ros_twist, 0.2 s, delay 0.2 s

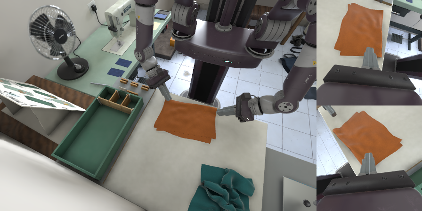R 415 -132 68, 30 62 -73, 89 -45 -1, 0. L 404 107 65, 8 -74 -67, -99 -11 0, 0. Base. Camera 814 15 657, -49 -25 -84, -39 92 -4

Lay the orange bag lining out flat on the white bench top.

right_twist: {linear: {x: 0.218, y: -0.015, z: -0.040}, angular: {x: -0.03, y: 0.04, z: -1.25}}
right_gripper: {position: 0.000}
left_twist: {linear: {x: 0.157, y: 0.068, z: -0.038}, angular: {x: 0.00, y: 0.01, z: -0.03}}
left_gripper: {position: 0.000}
cmd_vel: {linear: {x: 0.000, y: 0.000}, angular: {z: 0.00}}
